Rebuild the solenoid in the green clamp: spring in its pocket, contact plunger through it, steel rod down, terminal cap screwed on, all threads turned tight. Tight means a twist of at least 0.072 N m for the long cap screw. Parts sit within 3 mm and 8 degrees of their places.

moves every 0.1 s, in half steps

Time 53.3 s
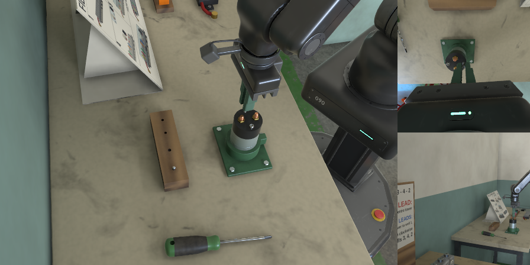C555 R530652373499600501470499595008e581517385

R501510502
R501510502
R501508502
R502508499
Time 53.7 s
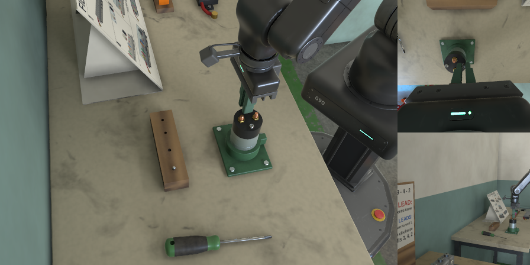C555 R530654374499600501470499595008e579518384

R502508499
R500508500
hold
R501500502
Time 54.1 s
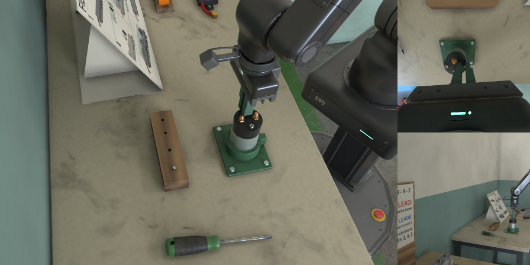C555 R530656373499600501470499595008e578518383

hold
hold
hold
hold
hold
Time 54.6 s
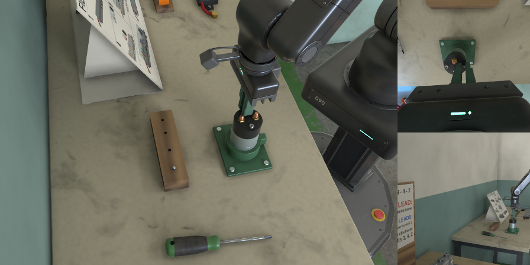C555 R530656373499600501470499595008e578518383

R500500500500548500500
R500498500500598500500
R500498500500616500500
R500500500498616501500
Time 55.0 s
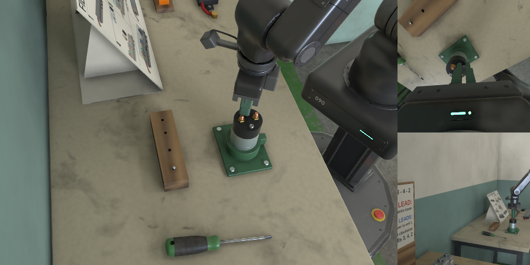C555 R530656373500600501538499592008e577518383

R500498500498616501500
R500498500500618500500
R500498500500618500500
R500498500498616501500
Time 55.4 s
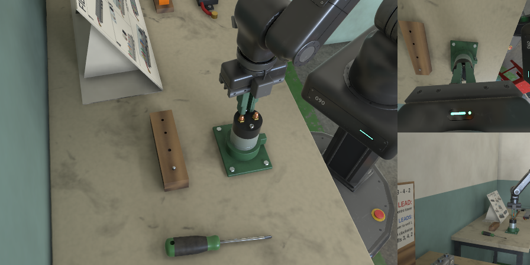C555 R530656373500600500596500528008e577518383

R500498500498616501500
R500498500500616500500
R500498500500616500500
R500498500500616500500
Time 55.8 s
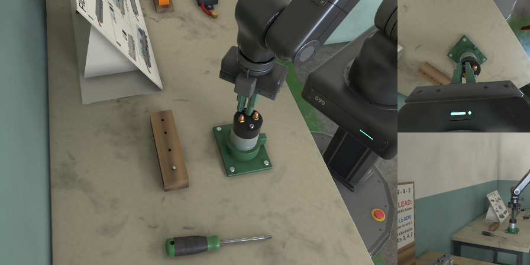C555 R530656373500600500583500444008e577518384

R500498500500618500500
R500498500500618500500
R500498500500616500500
R500498500500616500500
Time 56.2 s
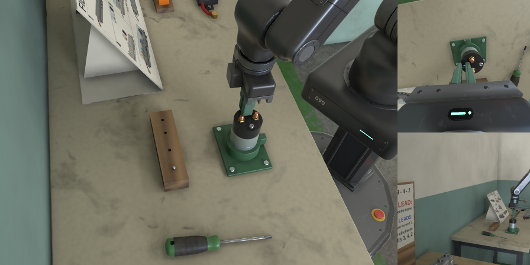C555 R530656373501600500508500400008e577518384

R500500500501616502500
R500500500501618502500
R500498500498618501500
R500498500498616501500
